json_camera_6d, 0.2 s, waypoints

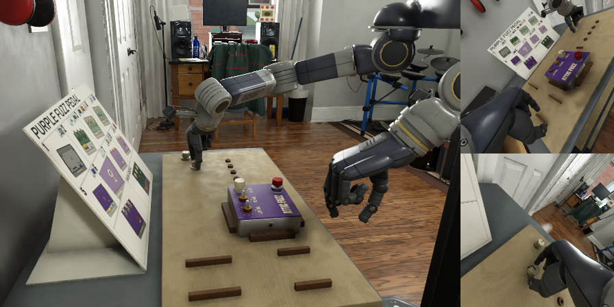R -97 21 1012, -2 93 36, -34 -35 87, 14, tips 15 26 124, 16 68 125, 6 43 74, -10 41 66, -21 39 60. L 186 91 559, -4 94 35, 97 12 -22, 16, tips 15 -25 124, 15 -69 126, 6 -43 74, -10 -40 66, -21 -39 59. Base. Camera 405, 1 -94 -34
{"right": {"position": [-0.097, 0.021, 1.012], "rotation": [-0.939, 0.104, -0.326, -0.342, -0.347, 0.873], "gripper": 0.014, "thumb": [0.015, 0.026, 0.124], "index": [0.016, 0.068, 0.125], "middle": [0.006, 0.043, 0.074], "ring": [-0.010, 0.041, 0.066], "little": [-0.021, 0.039, 0.060]}, "left": {"position": [0.186, 0.091, 0.559], "rotation": [0.253, -0.326, 0.911, 0.967, 0.123, -0.225], "gripper": 0.016, "thumb": [0.015, -0.025, 0.124], "index": [0.015, -0.069, 0.126], "middle": [0.006, -0.043, 0.074], "ring": [-0.010, -0.040, 0.066], "little": [-0.021, -0.039, 0.059]}, "base": [0.000, 0.000, 0.000]}

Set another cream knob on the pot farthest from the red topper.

{"right": {"position": [-0.097, 0.021, 1.012], "rotation": [-0.940, 0.104, -0.326, -0.342, -0.347, 0.873], "gripper": 0.009, "thumb": [0.015, 0.030, 0.124], "index": [0.016, 0.063, 0.125], "middle": [0.006, 0.043, 0.074], "ring": [-0.010, 0.041, 0.065], "little": [-0.021, 0.039, 0.060]}, "left": {"position": [0.186, 0.091, 0.559], "rotation": [0.253, -0.326, 0.911, 0.967, 0.123, -0.225], "gripper": 0.016, "thumb": [0.015, -0.025, 0.124], "index": [0.015, -0.069, 0.125], "middle": [0.006, -0.044, 0.073], "ring": [-0.010, -0.041, 0.066], "little": [-0.021, -0.039, 0.059]}, "base": [0.000, 0.000, 0.000]}
